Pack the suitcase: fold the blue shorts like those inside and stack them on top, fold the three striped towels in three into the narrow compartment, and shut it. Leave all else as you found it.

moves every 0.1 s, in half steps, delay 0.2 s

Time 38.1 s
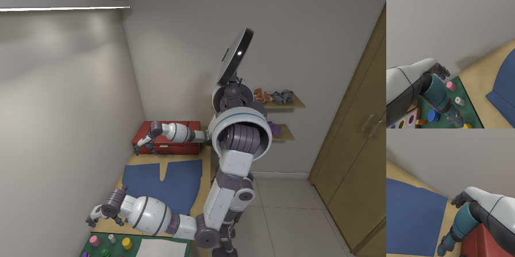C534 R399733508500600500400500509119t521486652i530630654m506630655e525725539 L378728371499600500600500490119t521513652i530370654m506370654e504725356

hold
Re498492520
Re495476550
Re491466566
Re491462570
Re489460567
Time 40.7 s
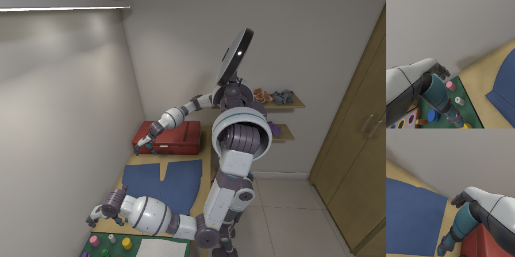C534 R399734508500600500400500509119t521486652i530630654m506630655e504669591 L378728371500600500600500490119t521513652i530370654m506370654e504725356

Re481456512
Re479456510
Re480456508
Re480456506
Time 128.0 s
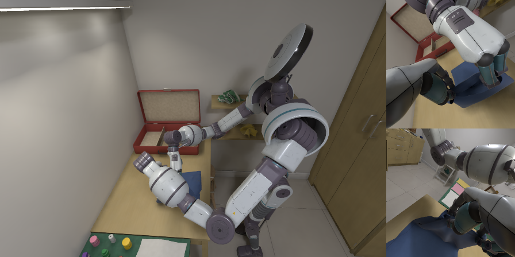C534 R469715428501599486504486401000t522551650i530573654m506571653e537706533 L438715427501599486504486401002t522451652i530427655m506429654e520694346

R498518563492500500500 L497518561492500500500
R499522559492500498500 L497522561492500500500
R498524557492500498500 L499524559494500501500
R498528557492500498500 L498526557494500501500
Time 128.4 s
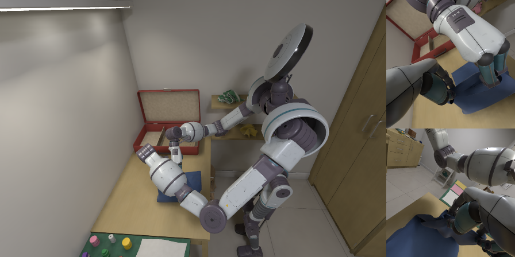C534 R469718443501598479503479402000t522551650i530573654m506571653e546707545 L438719442501598479504479402002t522451652i530427654m506429654e514694358

R499530557492500500500 L498528557492500500500
R499532557492500500500 L498530557490502500500
R500534555492500500500 L498532555489502502500
R498536553490500498500 L498536553491500502500
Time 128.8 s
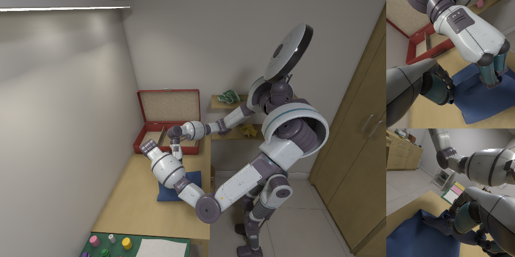C534 R468724454501596473503473404000t522551650i530573654m506571653e552708551 L437724453502596474504474404002t522451652i530427654m506429654e511694366

R499540549490500498500 L499540549492500500500
R500544547492500500500 L498542547490500500500
R498546547492500500500 L498544545490500500500
R499548543492500500500 L499546543492500500500
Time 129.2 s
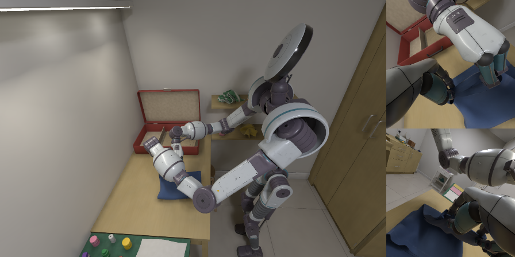C534 R468733466501594465503465406000t521551650i530573654m506571653e561710556 L437733465502594465503465406002t522451652i530428654m506429654e508694380

R500548539492500500500 L499548541493500503500
R501544533494500499500 L498544534495500503500
R500540527496500499500 L498540526496500501500
R500530518 L498530520
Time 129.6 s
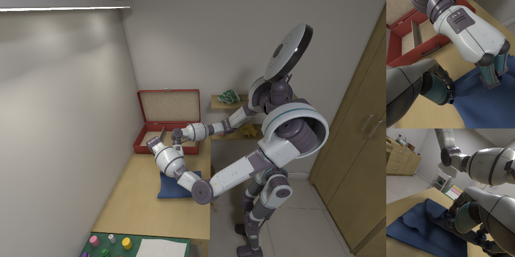C534 R468744474502591459503459409000t521552650i530573654m506571653e566712557 L437744473502591460503460409001t522450652i530428654m506429654e507694389

R501524513498500500500 L499522512498502502500
R501512506 L501510504
hold
hold
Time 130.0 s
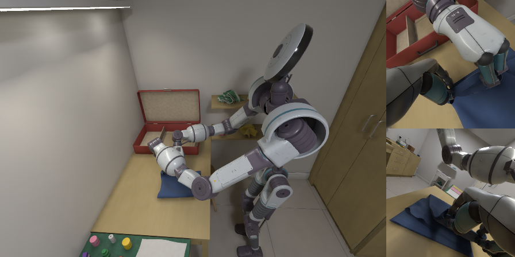C534 R467749477502591458503457410000t521552650i530573654m506571653e567713556 L437749476501591458503458409001t522450652i530428654m506429654e507694393

hold
R501504504 L499504504
R500508508 L498508510
R499512512 L499512514
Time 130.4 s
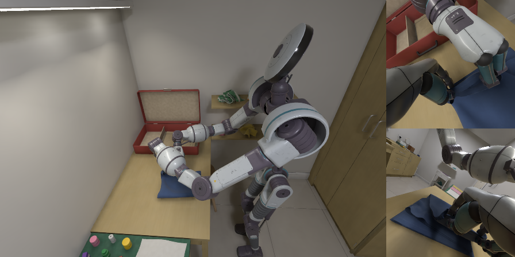C534 R467749477502591458503458409000t521552650i530573654m506571653e567713556 L437749476501591458503458409001t522450652i530428654m506429654e508694393

R501516515 L499516514
R500518516 L499518514
R500520516 L498520516
R500518516 L499520514
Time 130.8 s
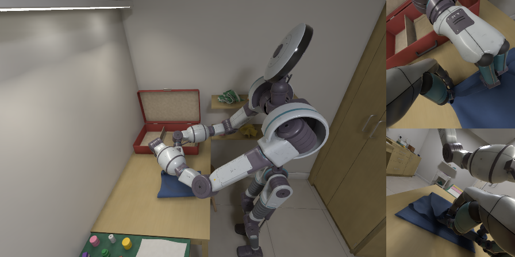C534 R467752480502591458503458409000t521552650i530573654m506571653e568713557 L436752479502591458503458409001t522450652i530428654m506429654e508694397

R499516512 L499518512
R500514510 L500514508
R501510506 L499508506500500500500
L499504504
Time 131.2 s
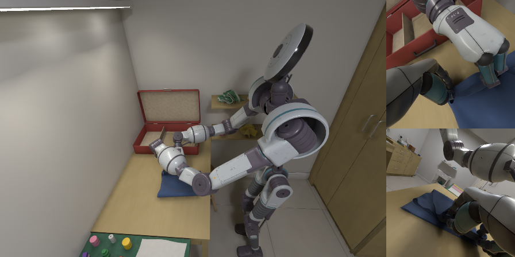C534 R467756483502591458503458410000t521552650i530573654m506571653e568713557 L436756482501591458503458409001t522450652i530428654m506429654e508695400

hold
hold
hold
R499500494510500500500t502514495i500486495m500496498 L500500500510500500500t502480492i499514494m500505497
R498498489520500500500t501499500i500498498m500504500 L500500498522500501500t500497497i499502498m500496499
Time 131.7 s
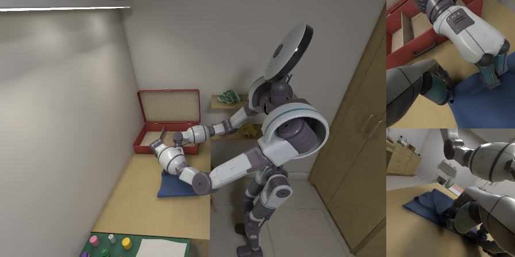C534 R467757483502591458503458409000t521552650i530573654m506571653e568713557 L436756483502591458503458409001t522450652i531428654m506429654e508695400

R498496489524500501500t500482503i500511500m500514501 L499498494526500502500t499516501i499489500m499486501
R499498494526500502500t500476503i500515501m500515501 L499498494526500502500t499522501i500485500m500485500
R501498496524500501500t500476502i500516501m500515501 L501498496527500500500t499524502i500484501m500485501
R501498496524500501500t500488501i500508501m500507501 L501502496527500500500t500514500i500491500m500493500
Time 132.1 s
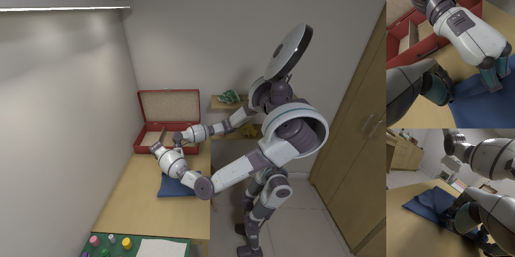C534 R467757482501596471503471404015t522543652i530578654m506579654e566710559 L436756483501596472503472404015t522457652i530422654m506421654e512699393

R501498494524500501500t500497500i500502500m500503500 L501500496526500502500t500504500i500498500
R499496496524500501500 L499498494526498502500t500499500
R499496496524500501500 L499496494527500500500
R501498494524500501500 L501498494527500500500
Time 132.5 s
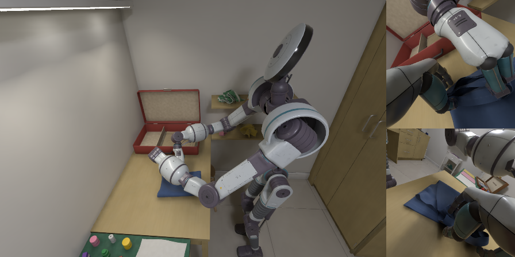C534 R467756482500599490503490401043t522526653i530589655m506589655e562708560 L436756483500600491503491400043t521474653i530411654m506411654e518705387

R499494494524500501500 L501498494526500502500
R499496496525500499500 L499498494526500502500
R499494494525500499500 L499498494525500499500
R500496492524500501500 L501498494525500499500
